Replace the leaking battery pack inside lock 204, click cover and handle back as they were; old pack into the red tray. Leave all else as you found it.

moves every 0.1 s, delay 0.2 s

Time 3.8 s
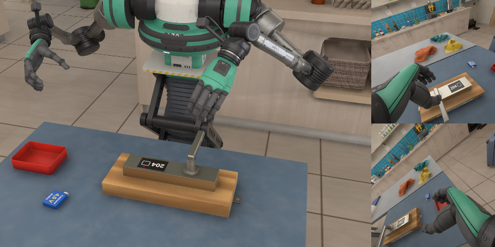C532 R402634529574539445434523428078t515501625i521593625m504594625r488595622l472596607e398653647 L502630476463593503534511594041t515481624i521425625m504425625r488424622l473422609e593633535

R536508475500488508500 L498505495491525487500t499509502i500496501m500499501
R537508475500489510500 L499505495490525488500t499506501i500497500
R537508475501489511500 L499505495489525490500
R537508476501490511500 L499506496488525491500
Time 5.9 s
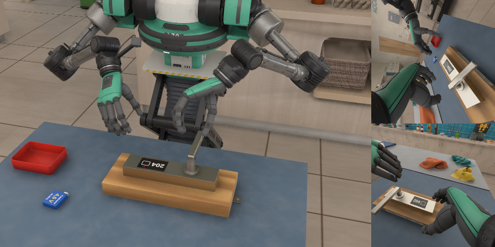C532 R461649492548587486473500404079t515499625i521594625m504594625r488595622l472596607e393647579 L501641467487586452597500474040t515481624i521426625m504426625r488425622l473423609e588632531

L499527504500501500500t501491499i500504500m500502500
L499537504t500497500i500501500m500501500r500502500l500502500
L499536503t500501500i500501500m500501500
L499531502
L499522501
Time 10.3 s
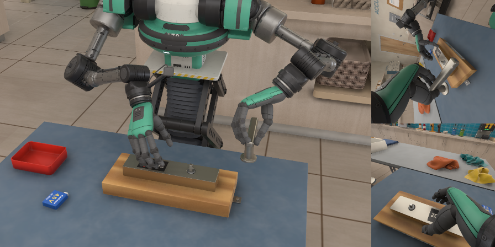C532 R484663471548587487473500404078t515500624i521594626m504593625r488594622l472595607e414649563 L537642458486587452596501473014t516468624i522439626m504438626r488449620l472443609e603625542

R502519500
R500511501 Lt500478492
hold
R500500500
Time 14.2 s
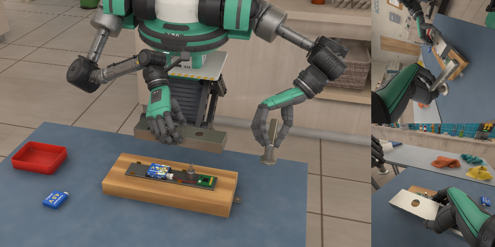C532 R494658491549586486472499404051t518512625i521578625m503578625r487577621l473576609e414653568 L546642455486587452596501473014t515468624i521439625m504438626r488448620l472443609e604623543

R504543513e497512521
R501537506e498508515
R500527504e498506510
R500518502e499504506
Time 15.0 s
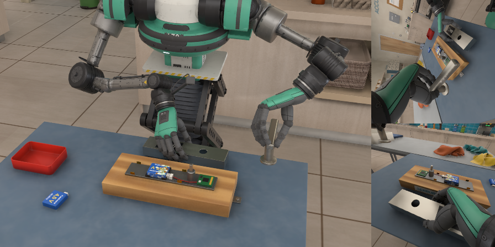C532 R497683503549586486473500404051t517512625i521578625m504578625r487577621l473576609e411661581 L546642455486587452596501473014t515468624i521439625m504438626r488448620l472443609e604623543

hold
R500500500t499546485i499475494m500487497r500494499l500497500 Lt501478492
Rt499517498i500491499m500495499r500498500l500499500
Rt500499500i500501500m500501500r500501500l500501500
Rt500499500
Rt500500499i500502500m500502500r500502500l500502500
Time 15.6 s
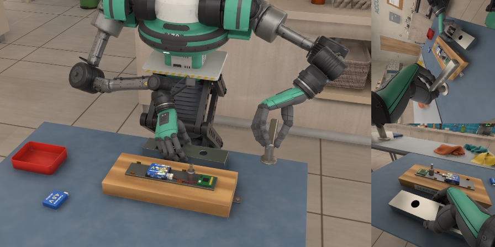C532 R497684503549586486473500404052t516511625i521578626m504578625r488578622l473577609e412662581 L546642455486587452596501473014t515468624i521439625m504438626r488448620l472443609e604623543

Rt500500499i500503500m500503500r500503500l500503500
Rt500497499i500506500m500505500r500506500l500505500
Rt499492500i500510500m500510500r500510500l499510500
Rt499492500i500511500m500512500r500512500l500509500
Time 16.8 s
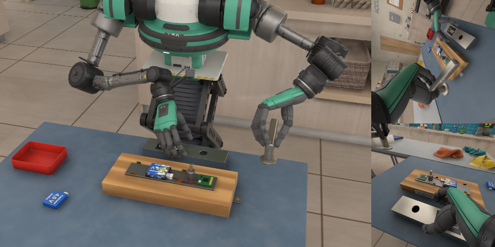C532 R497675502549586486473500404073t515503624i521591626m504591625r488591622l473592608e412660578 L546642455486587452596501473014t515468624i521439625m504438626r488449620l472443609e604623543

R475486460e495485486
R474495457e495487488
R474499458 Lt502478493r500501500
R475499461
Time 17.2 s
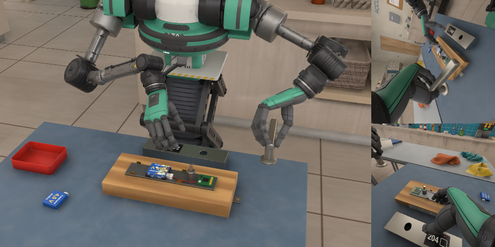C532 R490663491549586487473500404073t515503624i521591626m504591625r488591622l473592608e410654571 L546642455486587452596501473014t515468624i521439625m504438626r488449620l472443609e604623543

R479499468
R485499476 Lt501478492r500499501
R492499487
R497499496
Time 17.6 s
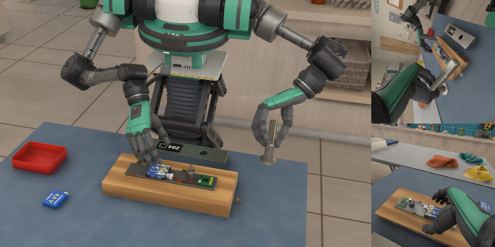C532 R480663475549586487473500404073t515503624i521591626m504591625r488591622l473592608e410649567 L546642455486587452596501473014t515469625i521439625m504439626r488450620l472443609e604623543

hold
hold
hold
hold
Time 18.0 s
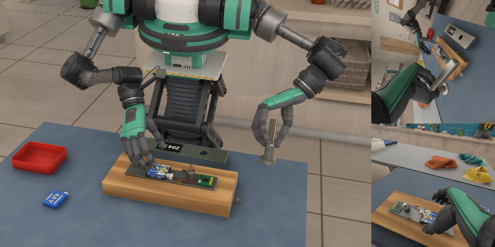C532 R478662471549586486473500404072t515503624i521591626m504591625r488591622l473592608e410648565 L546642455486587452596500473014t515468624i521439625m504439626r488449620l472443609e604623543

Ri500501500m500499500
Rt500496500i498504500m500487497r500493499l500499500
Rt500491500i496510500m500465482r500471491l502481503
Rt500487499i495513498m501460463r502453467l505456490
Rt500489499i496509498m502470455r502460452l506451463
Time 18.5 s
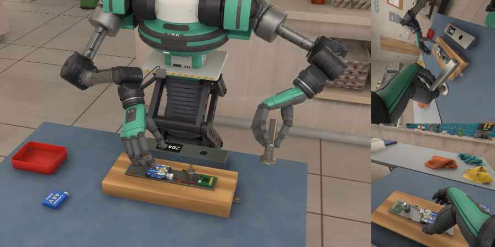C532 R478662471549586486473500404072t515501625i520594626m504581623r488586621l473589609e410648566 L546642455486587452596501473014t515468624i521439625m504439626r488449620l472443609e604623543

Rr502482458l503472449
Rm501497487r501497478l500495464
Rm500500496l499504487
Rr500500498l500501497
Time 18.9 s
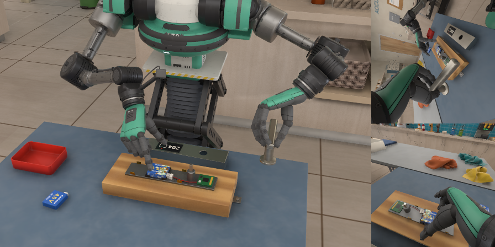C532 R478662471549586486473500404071t515488623i515605624m506544576r490540571l479537567e410648566 L546642455486587452596501473014t515468624i521439625m504439626r488449620l472443609e604623543

R500506501t500509502i500495502r500500499l501500498
R500516501t500515502i500489502r500500499
R500522502i500489501
R500521502500501500500t500508500i500489500
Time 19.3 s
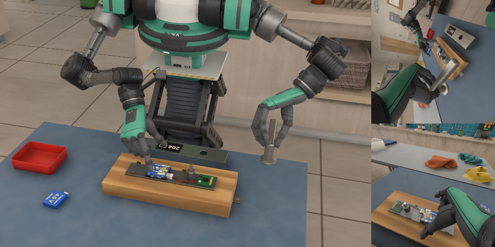C532 R478664472549586486473500404066t515492624i515602625m506544574r490540567l479539560e410649566 L546642455486587452596501473014t515468624i521439625m504439626r488449620l472443609e604623543

R500518501i499492500
R500515500i500496500
R500510500t500502498i500497500
R500505501t500502500i500493500
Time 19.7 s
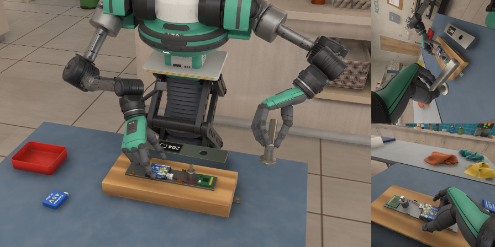C532 R478672472548586486472500404046t515505625i515588626m506544574r490540566l479539560e410652569 L546642455486587452596501473014t515468624i521439625m504439626r488449620l472443609e604623543

Rt501520499i502476497m500500497r500500497l500500498e497497499 Lt500478492r500498500
Rt500505500i500497500m500499500r500500499l500500499
Rt500497500i500509500r500500501l500500501
Ri499515500m500500502l500500501 Lr500501500
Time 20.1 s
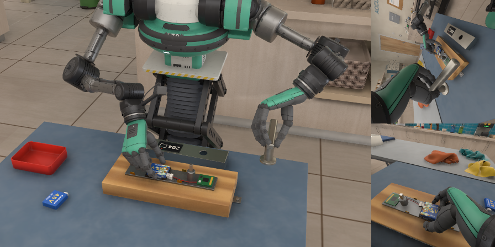C532 R478675472549586486472500404035t515510625i516577625m506544573r490540565l479539559e410652569 L546642455486587452596501473014t515468624i521439625m504439626r488449620l472443609e604623543

Ri500507500
Ri500501500
R500498500
hold
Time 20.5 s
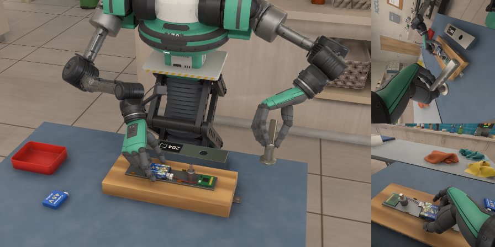C532 R478675472548586486472500404043t515508625i515588625m506544574r490540566l479539560e410652569 L546642455486587452596501473014t515468624i521439625m504439626r488449620l472443609e604623543

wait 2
Rt500501500i500497500
R500500501t500504500i500495500
hold
Ri500495500
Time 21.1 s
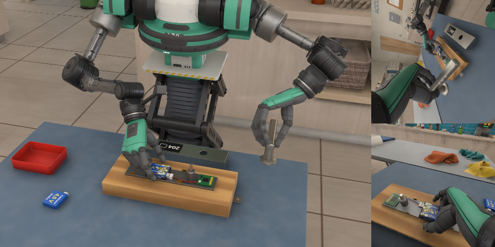C532 R478674472549586486472500404042t515507625i515586625m506544575r490540566l479539560e410652569 L546642455486587452596501473014t515468624i521439625m504439626r488449620l472443609e604623543

Rt500503500i500495500
Rt500503500i500495500
Rt500503500i500495500
Rt500503500i500495500
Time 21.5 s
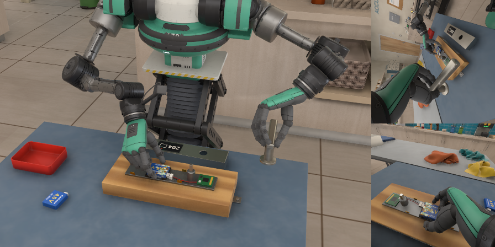C532 R478674472549586486472500404035t515511625i515579625m506544575r490540566l479539560e410652569 L546642455486587452596501473014t515468624i521439625m504439626r488449620l472443609e604623543

Rt500504500i500495500
Rt500505500i499500500
Rt500505500
Rt500505500
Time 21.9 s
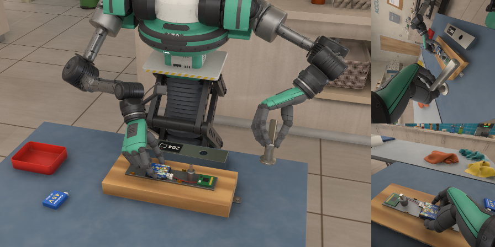C532 R478674472549586486472500404029t515515625i516575626m506544575r490540566l479539560e410652569 L546642455486587452596501473014t515468624i521439625m504439626r488449620l472443609e604623543

Rt500505500
Rt500501500i500498500
Rt500510498i501487498m500500498r500500498l500500499
Rt501521494i503476494m500500497r500500497l501500497
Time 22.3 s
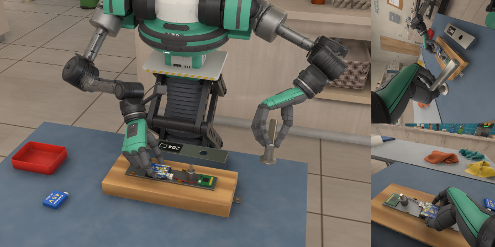C532 R478674472549586486472500404025t515520625i515576626m506544575r490540566l479539560e410652569 L546642455486587452596501473014t515468624i521439625m504439626r488449620l472443609e604623543

R500498500t502529491i504471491m500500497r500500497
R500493500m500500497r500500497l501501497
R500486500t503529491i504471491m500500497r500500497
R500477501m500500497r500500497l500500498 Lt499478492r500499500
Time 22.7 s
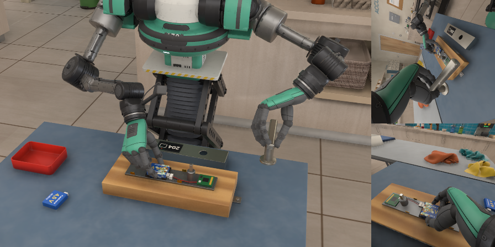C532 R478674472548586486472500404022t515522624i515574625m506544571r490540563l479539557e410652569 L546642455486587452596501473014t515468624i521439625m504439626r488449620l472443609e604623543

R498470501m500500497r500500497l500500498
R489465503500502501500
R478466507500504500500m500500497r500501497l500501498
R464479512500508500500
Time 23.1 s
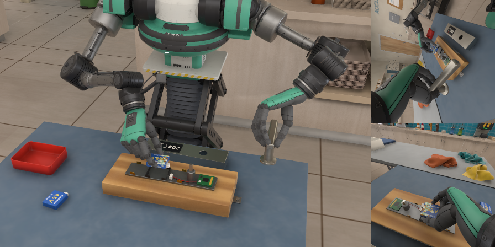C532 R477664472548586486472500404021t515522624i517574626m506544567r490540560l479540554e409650567 L546642455486587452596501473014t515468624i521439625m504438626r488449620l472443609e604623543

R453494515500512500500t504528491m501500497l500501498
R449505516500513500500m501501498r499501499e472502528
R449507516500513500500
R449508516501512500500
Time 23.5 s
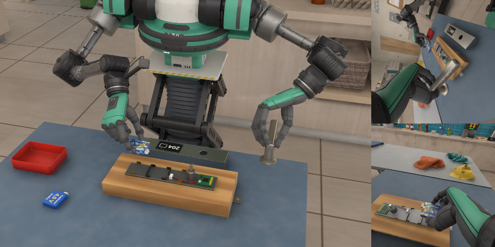C532 R465657476546586481462500408021t515522624i517574626m506544565r490541557l479541552e402648571 L546642455486587452596501473014t515468624i521439625m504438626r488448620l472443609e604623543

R449507516501512500500m500501499r500501499l500501499
R449507516500512500500
R449507517500513501500e478494532
R449507517500513501500e479491531
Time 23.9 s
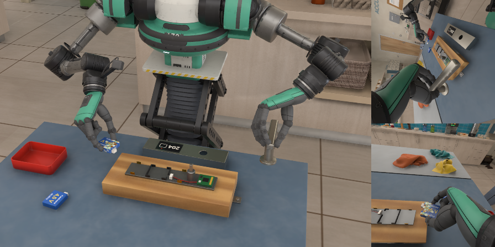C532 R441661483542586472444500417022t516522624i517574626m507545563r490542556l478542551e392649584 L546642455486587452596501473014t515468624i521439625m504438626r488448620l472443609e604623543

R449507516500512500500e481490530
R450508516501512500500e483489530
R450508516501512500500e484488529
R451506515500512500500e486486527
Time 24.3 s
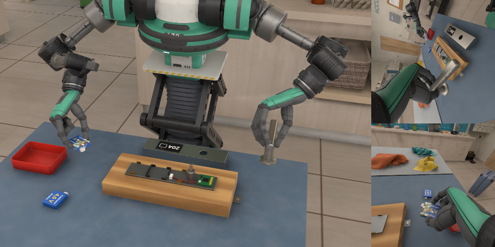C532 R420664490536586465431500428022t516522624i517574626m507546563r490542556l478542551e383646597 L546642455486587452596501473014t515468624i521439625m504438626r488448620l472443609e604623543

R453507515500512500500t505528492r500501500e488487525
R462504512500510501500e491488520
R472504509500507501500
R485501505
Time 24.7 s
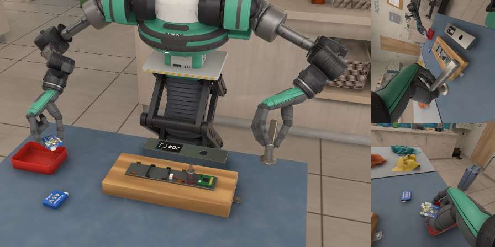C532 R400667496530586460419500441022t517522624i517574625m507546563r490543556l478542551e377640609 L546642455486587452596501473014t515468624i521439625m504438626r488448620l472443609e604623543

hold
R500499500
hold
hold
Lt501478492
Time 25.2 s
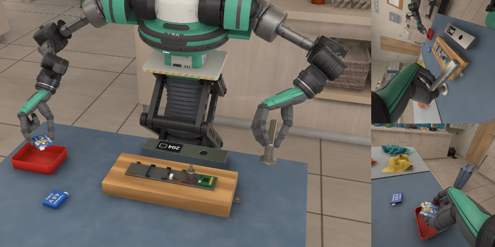C532 R395668497528587458417500444023t518522625i517574625m507546563r490543556l478542551e376638613 L546642455486587452596501473014t515468624i521439625m504438626r488448620l472443609e604623543

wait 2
R500510497t502528491i502471491
R500521494
R500529495
R500530498
R500526500500501500500
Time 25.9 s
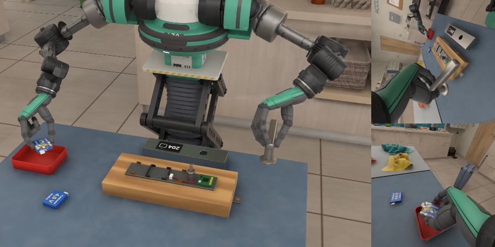C532 R395672496528587458417500444022t518522624i515574625m507546563r490543556l478542551e377640612 L546642455486587452596501473014t515468624i521439625m504438626r488449619l472443609e604623543

R500519501
R500513501t501528491
R500510501
R500506500
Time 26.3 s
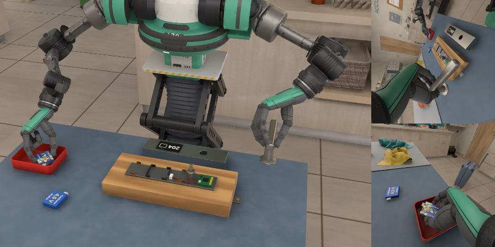C532 R395682495528587458417500445022t518522624i515574625m507546563r490543556l478542551e380644612 L546642455486587452596500473014t515468624i521439625m504438626r488449619l472443609e604623543

hold
Rt500528491
hold
Rt500522494i503478494
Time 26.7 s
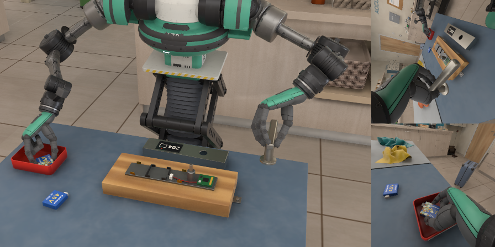C532 R395685495528587458417500445022t518522624i515573625m507546563r490543556l478542551e380645613 L546642455486587452596501473014t515468624i521439625m504438626r488449619l472443609e604623543

Rt501507499i501492499
Rt501500500i500501500
Rt501499500i500501500
Rt501499500i500502500
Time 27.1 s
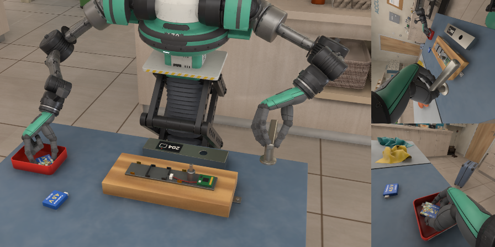C532 R395685495527587458417500445023t517521624i515574625m507546563r490543556l478542551e380645613 L546642455486587452596501473014t515468624i521439625m504438626r488449619l472443609e604623543

Rt500498500i500502500
Rt500493500i500505500m500499502r500499501l500499501
Rt498491500i500507500m500499505r500497503
Rt498494500i500504500m499499506r500498506l501498505
Ri500501500m499500506l501499503
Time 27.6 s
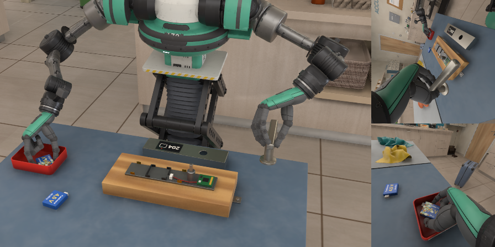C532 R395685495528587458417500445031t518516625i515579625m507545564r490542557l478541551e380645613 L546642455486587452596501473014t515468624i521439625m504438626r488449619l472443609e604623543

R500497500t499500500m500500506r500500503l501499506
R500486500m500499505r500500502
R499473500t499500500r500500502l500499504e492489498
R500461500r500500502e490485495
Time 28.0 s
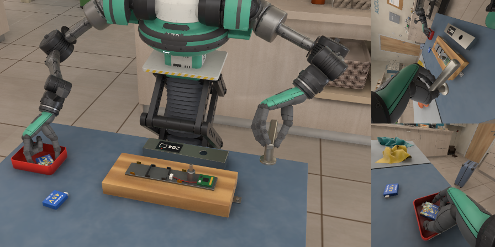C532 R395685495528587458417500445037t516512625i515582625m506544572r490540562l479540557e380645612 L546642455486587452596501473014t515468624i521439625m504438626r488449619l472443609e604623543

R501457498501498500500r500500502
R503464492501492502500r500500502
R505476486502484505500
R507488484504478508500 Lm501510495r500499501
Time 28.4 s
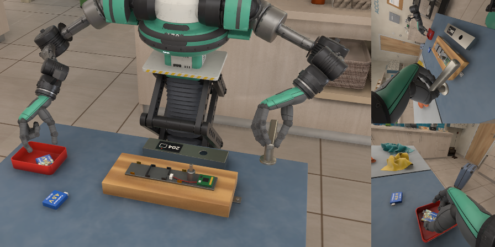C532 R395669495528587459418500443036t515511625i515582625m506543574r490540565l478539559e377640611 L546642455486587452596501473014t515468624i521439625m504438626r488449619l472443609e604623543

R506493484505474509500
R506496485504472509500
R507497484504472510500
R508499483504472510500
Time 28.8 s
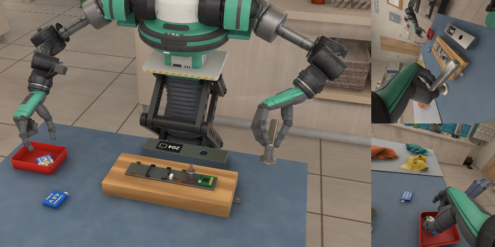C532 R397665489529592474440496420036t515511625i515582625m506543574r490540566l478539560e376637604 L546642455486587452596500473014t515468624i521439625m505438626r488448620l472443609e604623543

R509499482504472510500
R509500481504472510500
R509500482504472510500
R509501482503472510500
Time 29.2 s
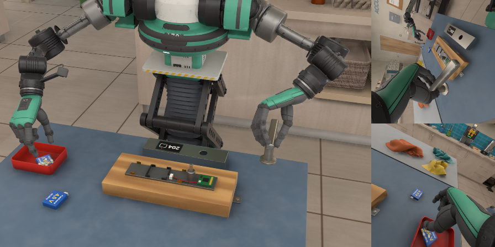C532 R401664482523597490476496403036t515511625i515582625m506543574r490540566l478539560e378636594 L546642455486587452596500473014t515468624i521439625m505438626r488448620l472443609e604623543

R509502483501472510500
R510502483497472509500
R509503484494472509500
R509503485493472509500
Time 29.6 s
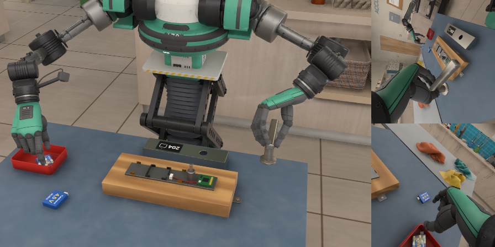C532 R404665475511599501515499401036t515511625i515582625m506543574r490540566l478539560e382634582 L546642455486587452596500473014t515468624i521439625m505438626r488448620l472443609e604623543

R509504485493472509500
R509504485493472509500
R508505485493472509500
R508505487493472509500
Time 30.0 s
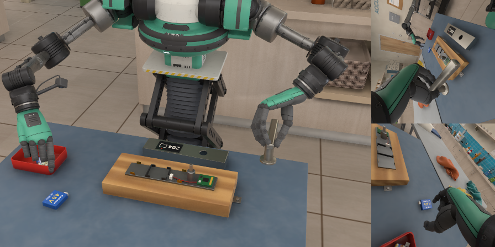C532 R407667468500600494553495415036t515511625i515582625m506543574r490540566l478539560e387633574 L546642455486587452596500473014t515468624i521439625m505438626r488448620l472443609e604623543

R507505488493472509500
R506506490493473509500 Lt502478492
R505508491493475508500
R505513491495484505500
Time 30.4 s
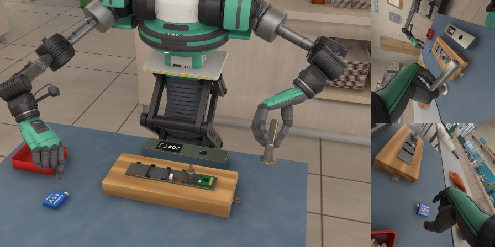C532 R410669462492598483582497442036t515511625i515582625m506543574r490540566l478539560e393631566 L546642455486587452596500473014t515468624i521439625m505438626r488448620l472443609e604623543

R505517491497493503500
R503513494
hold
R500500500
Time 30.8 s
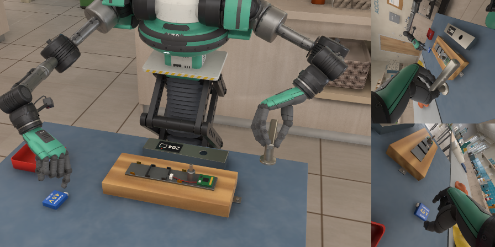C532 R412675458489596475591500459036t515511625i515582625m506543574r490540566l478539560e399630560 L546642455486587452596500473014t515468624i521439625m505438625r488449620l472443609e604623543

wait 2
R499508498t500497500i500503500
R499517495500499500500t500496500i500504500
R500520496
R500517498i500502500
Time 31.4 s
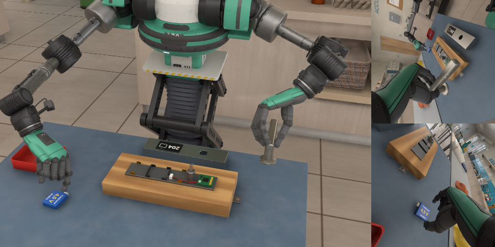C532 R412676458489596475591500459037t515511625i515583625m506543574r490540566l478539560e400630559 L546642455486587452596501473014t515468624i521439625m505438625r488449620l472443609e604623543

R500515500
R500512500
R500507500
hold
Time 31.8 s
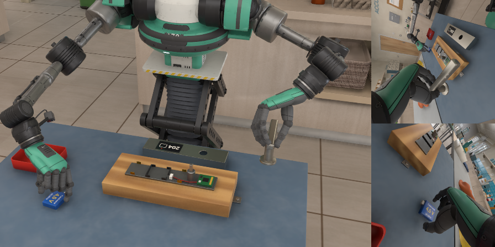C532 R411684456489596475592500460042t515508625i515586625m506543574r490540566l478539560e404631557 L546642455486587452596501473014t515468624i521439625m505438625r488449620l472443609e604623543

hold
R500499501
hold
hold
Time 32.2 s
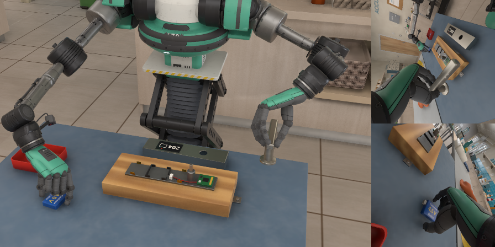C532 R412686456489596475592500460042t515507625i515586625m506543574r490540566l478539560e405631557 L546642455486587452596501473014t515468624i521439625m505438625r488449620l472443609e604623543

Rt500502500i500498500
Rt500504500i500495500
hold
Rt500503500i500495500
Rt500503500i500495500
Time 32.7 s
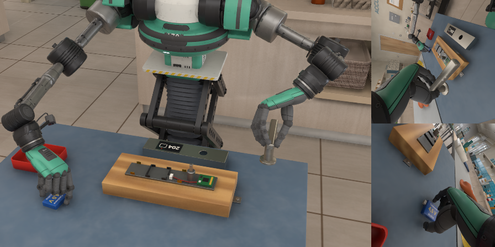C532 R412686456489596475592500460038t515510625i515583625m506543574r490540566l478539560e404632557 L546642455486587452596501473014t515468624i521439625m505438625r488449620l472443609e604623543

Rt500503500i500495500
Rt500503500i500495500
Rt500504500i500495500
Rt500504500i500495500
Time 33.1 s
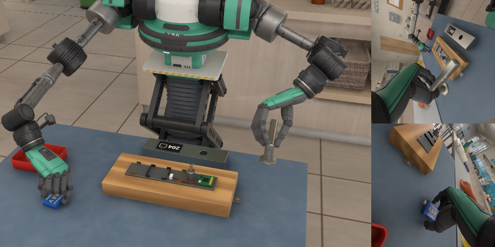C532 R411686456489596475592500460032t515513625i515577626m506543574r490540566l478539560e404632557 L546642455486587452596501473014t515468624i521439625m505438625r488449620l472443609e604623543

Rt500504500i500495500
Rt500505500i500494500
Rt500505499i500494499
Rt501516497i502484496m500500498r500500498l501501498
Rt502527493i504475492m500500497r500500497
